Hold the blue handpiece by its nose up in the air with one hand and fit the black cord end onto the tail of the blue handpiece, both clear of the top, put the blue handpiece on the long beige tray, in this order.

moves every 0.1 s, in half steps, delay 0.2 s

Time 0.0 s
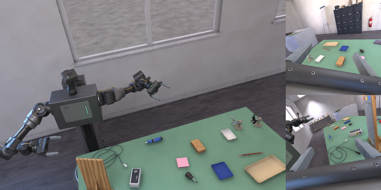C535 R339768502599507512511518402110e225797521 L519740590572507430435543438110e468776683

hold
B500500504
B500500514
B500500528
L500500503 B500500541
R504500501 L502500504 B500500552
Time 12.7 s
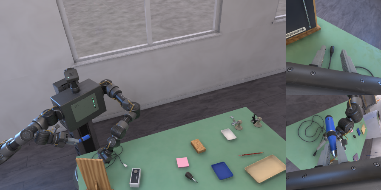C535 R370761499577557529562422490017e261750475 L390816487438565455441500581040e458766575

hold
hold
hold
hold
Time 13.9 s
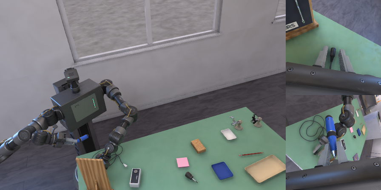C535 R370760498576558529562422490017e261750475 L387826484439564454440500580030e453772573

hold
L500500500500500500470
hold
hold
hold
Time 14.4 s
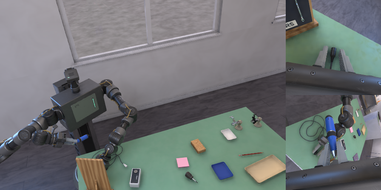C535 R370760498576558529562422490017e261750475 L387827484439564454440500580021e453772573

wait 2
L499496502
L499474502
R502500501 L504448502
R514506502501502498500 L519432511504500506500
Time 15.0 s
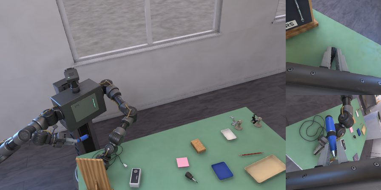C535 R370760498576558529562422490017e261750475 L387826484439564454440500580012e453771573

R530514501499504497500 L536428523509502513500
R546522501499508497500 L559446538515504520500
R556526502500510496500 L578470547520504524500
R563530502500510496500 L585482550521504527500
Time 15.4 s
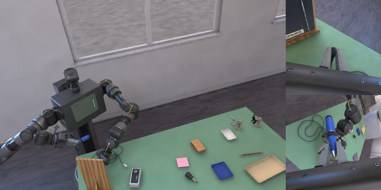C535 R374763498578557527561422489017e266751472 L392811487435563457441493580012e460764577

R565532501500510496500 L584486552522504530500
R566534500500510496500 L583486554522504530500
R566532500500510496500 L584486552522504528500
R565532501500510496500 L584484552522504528500
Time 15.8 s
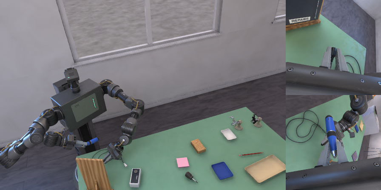C535 R388770499581555521558420485017e279756467 L410807498422553468447468578012e469764586

R565532501501512494500 L584484552522504528500
R567532502501512494500 L586484553522504530500
R565532501500510496500 L585486550520504529500
R566534500500510496500 L588484549521504527500
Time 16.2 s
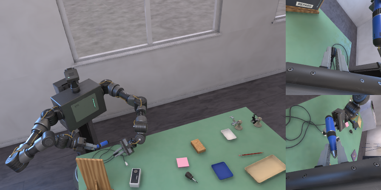C535 R402777499584552514554418480017e293762464 L429804509411541478457446573012e473760589

R564532499500510496500 L582482547521504527500
R557530500500510496500 L569480541520504524500
R549524503500508496500 L551480528517504521500
R537518501500506496500 L515484505509504513500
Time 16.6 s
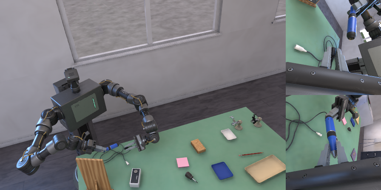C535 R417785498586550508550417477017e307769464 L447800519404524485472428564012e472757588

R524512500499504497500 L484488486504502506500
R511506501 L480492486
hold
hold
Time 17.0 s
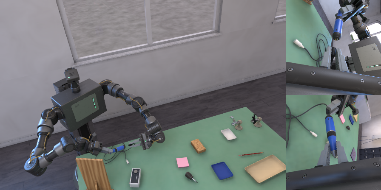C535 R424789499587549504548416475017e313773465 L449797519402517488479422559012e469759585

hold
R500498500
L498500499
hold
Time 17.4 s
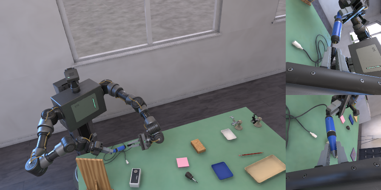C535 R424789499587549504548416476017e313773465 L449797519402517488479422559012e469759585

hold
hold
hold
hold
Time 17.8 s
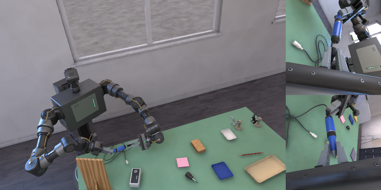C535 R424789499587549504548416475017e313773465 L449797519402517488479422559012e469759585

R500496500
Re500492500
R501498503
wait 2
L495496496494496495500
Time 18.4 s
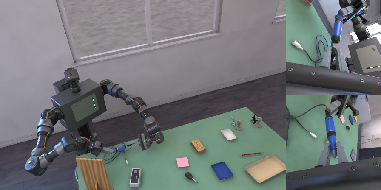C535 R424789499587549504548416475017e313772465 L449797519402517488479422559012e469759585

L493492492489494491500
L494492495493496492500
R498498499501502498500 L495496497
L495498496
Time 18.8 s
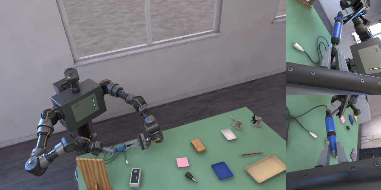C535 R424789499587549504548416475017e313772465 L448796518403520485475426562012e471757587

L495498496
R499498502
hold
hold
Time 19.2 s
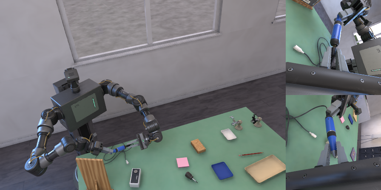C535 R424789498587548503548416475017e312772465 L447796517403521484474426562012e471756587

hold
hold
hold
L496498498
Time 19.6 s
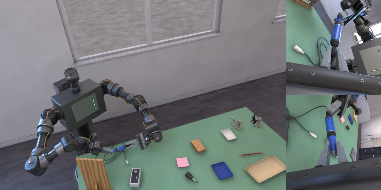C535 R424789499587548503548416475017e312772465 L447796517403521484474426562012e471756587

L494496495
L490496493
L486496492
R503500503 L484494491
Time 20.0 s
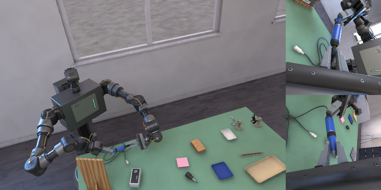C535 R424788498587548503548416475017e312772465 L446796517404521484474426562012e470756586

L483494488
L483494488
L483494490
hold
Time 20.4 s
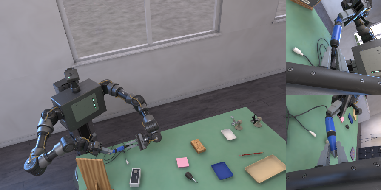C535 R423788497587548502547416475017e311772465 L445795516404522485474426562012e470756585

hold
L496498500
L501500503
L505502504
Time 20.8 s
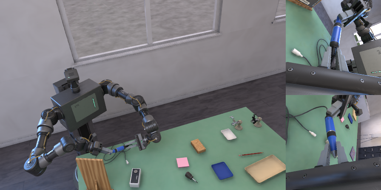C535 R423788498588548502547416475017e312772465 L445795516404521485474426562012e470756585

L506502505
hold
hold
hold
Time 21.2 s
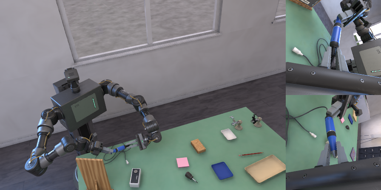C535 R424789499588548503547416475017e313772465 L446795516403521484474426562012e470756586

L500500500
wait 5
L501498503
hold
hold
hold
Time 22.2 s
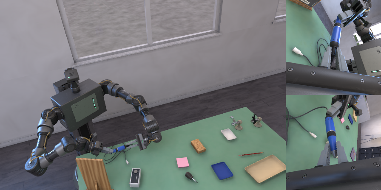C535 R424789499588548503547416475017e313772465 L446795516403521484474426562012e471756587

L500500500500500500529
R499498502 L504496500
L525486498
R499498502501500498500 L549474498499498497500
L563470520494494489500
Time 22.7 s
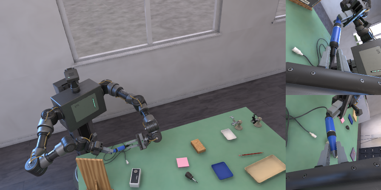C535 R424789499587548503548416475017e313772465 L448794516403521484474426562032e470756586

R502494501 L569470547490492478500
R506474505501500503500 L569474571488488473500
R512450508500502504500 L561480583487486470500
R519428507502502505500 L558480588486486467500
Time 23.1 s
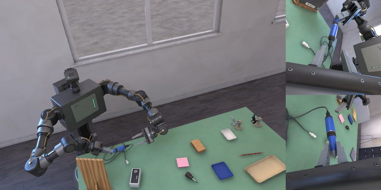C535 R425787499587549503548416474017e314770465 L462788524408533477460434564041e479746598

R523416506504502506500 L557480586486488467500
R522410506506504507500 L555482582486488467500e533470621
R519418507503504508500 L551482576487488470500e522480609
R515434505502502505500 L542484561491490476500
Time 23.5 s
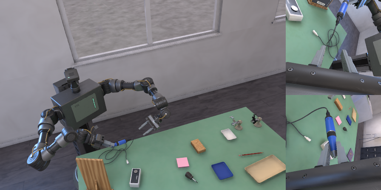C535 R429770500584553503552419472017e324754465 L475784543422550463440454565041e490738626

R512454503503502503500 L528490544494494484500
R505476498 L513494519498498490500
R499492497501500498500 L503498503
hold
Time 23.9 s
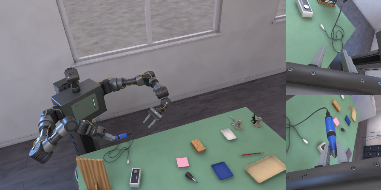C535 R432760501582557502555422470017e330744466 L482782553431558456431466564041e492735640

R500498500
hold
hold
R500500500 L501500503 B500500501
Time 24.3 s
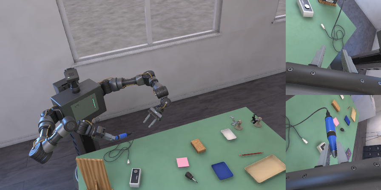C535 R432759501583556502554422470017e330744466 L481782553431558457431466564041e492735640

R499500497 B499500502
R498498495 B499500503
R497498497 L500498504 B499500503
R498498495 L502500505500498500500 B498500504
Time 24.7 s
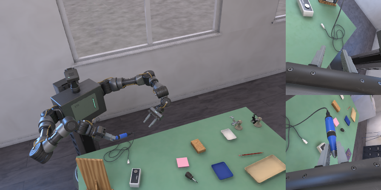C535 R432760501583556503555422471017e330744466 L482782554431558456431466563041e492735641

R499498493500502500500 L502500505 B497500505
R497498492 B497500506
R495498491501502498500 L500498504 B497500507
R495498487501504498500 L502500505 B496500508
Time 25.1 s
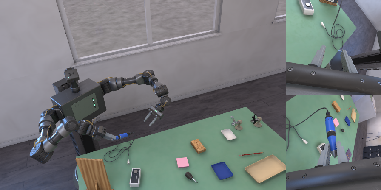C535 R433760501582557503555422471017e331744467 L482782557432558455429466562041e491735645

R495498484 L502500505500498500500 B495500509
R494498486501504498500 L501498507 B495500510
R492498485 B495500511
R491498482500504500500 L501500503 B495500511
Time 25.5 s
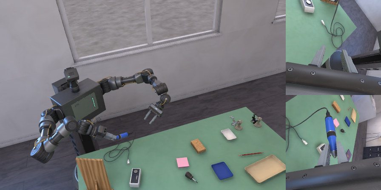C535 R434760502583556504555422471017e331745467 L483782564434558452427466559041e489735652

R490498477500504500500 L501500503 B495500512
R491498475501504498500 L501500503 B494500513
R490498476501506498500 L500500504500498500500 B493500514
R489498475501506498500 L499498506 B493500514
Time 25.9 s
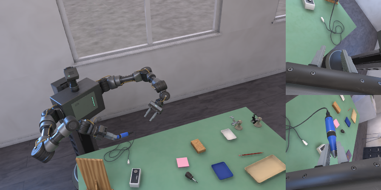C535 R434760502582556505555422471017e332745468 L483782571436558450425466556041e486735660

R487498474500506500500 L500498507 B493500515
R487498471500506500500 L502500504 B492500516
R488498469501506498500 L502500504 B492500517
R487498468501506498500 B491500518
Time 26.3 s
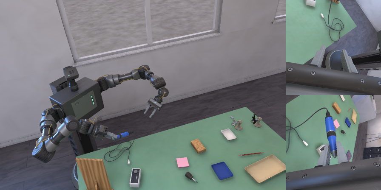C535 R435760503582557504556422472017e333745469 L483782581439558446422466552041e481736670

R486498467501506498500 L500500504500498500500 B491500519
R483496467499508497500 B491500518
R483498464498508499500 L501500503 B491500519
R483500461500508500500 L499498502 B490500520
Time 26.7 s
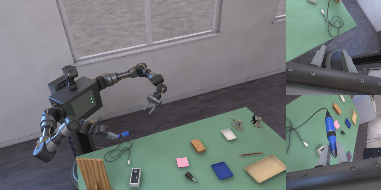C535 R436760504583556505555421472017e333746470 L482782593442558443419466547041e475736681

R483498463501508498500 L499498504 B490500521
R482498461501508498500 B490500521
R481498460500508500500 B490500521
R481498459500508500500 L500500503 B489500522
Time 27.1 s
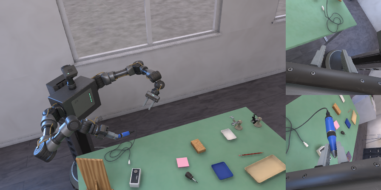C535 R436760504583556505555421472017e334747471 L480782605446558439416466542041e467736693

R482498456501510498500 B489500523
R480498456501510498500 L499498504500498500500 B489500523
R479498457501508499500 B489500523
R479498456500508500500 B489500524
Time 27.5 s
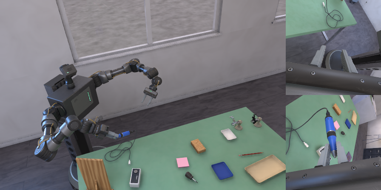C535 R436760505582556505555422472017e334747472 L477782619451558435413466536041e458736706

R479498455500510500500 L500500503 B489500524
R479498453501510499500 B488500524
R480498453501510499500 B488500524
R478496452499510499500 B488500525
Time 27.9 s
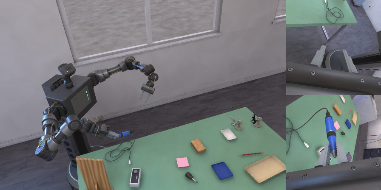C535 R437760505582557506556422472017e334748473 L473782633456558432411466529041e447736718

R477498453499510499500 L499498501 B488500525
R477500451502510499500 B488500525
R478498451502510499500e461498491 L498500501 B488500525
R477498452500510500500e465496492 B488500525
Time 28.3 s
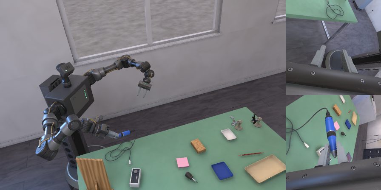C535 R437760506582556506556422472017e334749475 L468782647461558428409466522041e435736730

R477498450500510500500e463498491 B488500525
R476498451500510497500 B488500525
R478498452500510497500 B488500525
R476498451500510500500 B488499525
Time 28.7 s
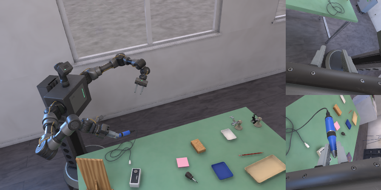C535 R437760506582556506556422473017e333748476 L461782660467558426407466515041e422736740

R476496451500510500500 B488500524
R478498453502512499500 L500500500 B488500523
R475498450502512499500 B489500524
R477498451499510498500 B489499525
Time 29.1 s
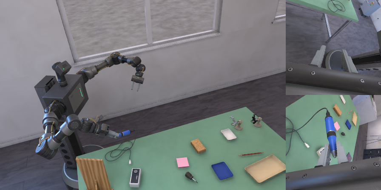C535 R437760506582557506556422472017e333749477 L453782672472558423406466508041e409736750

R479500454499508498500 B488499524
R479498455502510499500 B488499523
R474496453502510499500 L499498498 B489500522
R475498452500510500500 L500498496 B489500522
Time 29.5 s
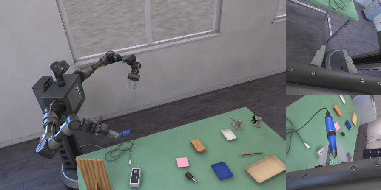C535 R437760506582556506556422472017e333749478 L445782684478558421406466501041e395736758

R478500451500510500500 L502500495 B489500522
R480498454499510498500 B490500522
R479496459501508497500 B490500521
R479498459502508499500 B490500521
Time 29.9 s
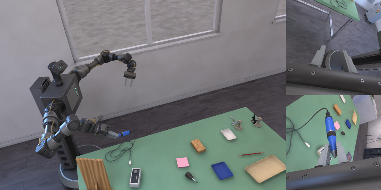C535 R436760506582556505556422472017e332749479 L437782694484558420406466494041e382736764

R480500458500508500500 B490500521
R479500459500510500500 L499498498500502500500 B490500520
R480498460499510498500 L501500497 B491500519
R479498461499508498500 L501500496 B491500518
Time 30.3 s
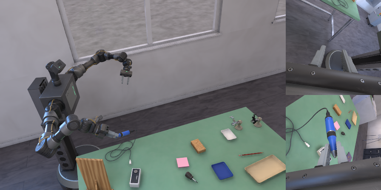C535 R436760506582557505556422472017e331749480 L429782703488558419407466489041e370736769

R480498462502506499500 B491500518
R481498462502508499500 L499500498 B491500518
R482496466499508498500 L499498498 B492500517
R483498465499508498500 L501500498 B493500515
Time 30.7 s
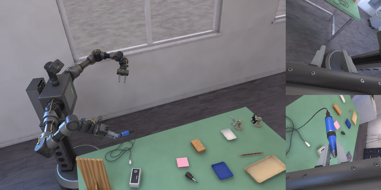C535 R436760505582557505556422472017e330749481 L421782709492558419408466484041e359736773

R484498467502506500500 L503500495500502500500 B493500515
R484498469502506500500 L503500495 B493500514
R483498471500506500500 B493500513
R484498471500506498500 L500500498 B494500513
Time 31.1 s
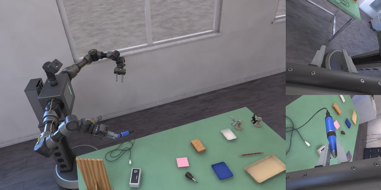C535 R435760505582557505555422472017e329749482 L415782714496558419408466480041e350735775

R485498475500506498500 L502500498 B494500512
R487498476500506500500 B495500511
R487498476502506500500 L502500498 B495500510
R488498478 L503500495500502498500 B495500509
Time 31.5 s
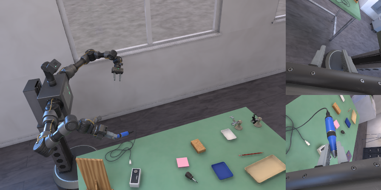C535 R434760504582557504555422471017e328749482 L410782718499558419409466477041e343736777

R487498480500504498500 B496500508
R487498482500504498500 L502498498 B497500508
R491500483500504500500 L502500498 B497500507
R492498485 L502500498 B497500506
